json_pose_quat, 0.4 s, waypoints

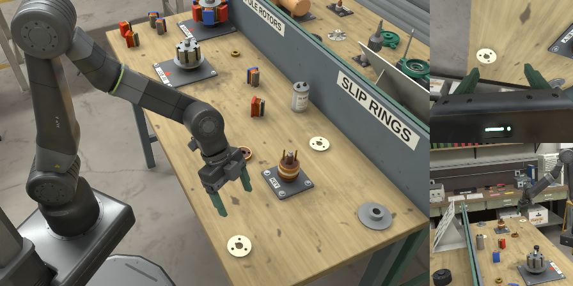R 217 -444 113, -9 -38 -92, 98 -22 0, 87. Camera -311 -716 903, 60 37 -71, 48 -88 -4
{"arm": {"position": [0.217, -0.444, 0.113], "rotation": [0.124, 0.764, 0.614, -0.156], "gripper": 0.087}}

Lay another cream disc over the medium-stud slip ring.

{"arm": {"position": [0.168, -0.464, 0.060], "rotation": [0.113, 0.814, 0.544, -0.169]}}
